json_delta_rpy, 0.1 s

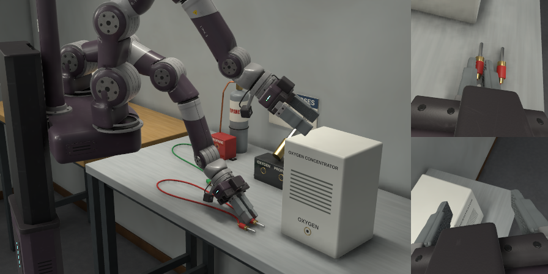R 424 -513 368, 58 -58 -57, -71 -70 -1, 94. L 408 -289 23, 24 -76 -60, -95 -31 0, 13. Base. Camera -328 -1491 742, 42 85 -32, 90 -44 0

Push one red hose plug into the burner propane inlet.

{"left": {"position": {"x": 3.9, "y": 1.5, "z": 10.7}, "rotation": {"roll": -0.1, "pitch": -0.2, "yaw": 2.0}, "grip": 0.00}}
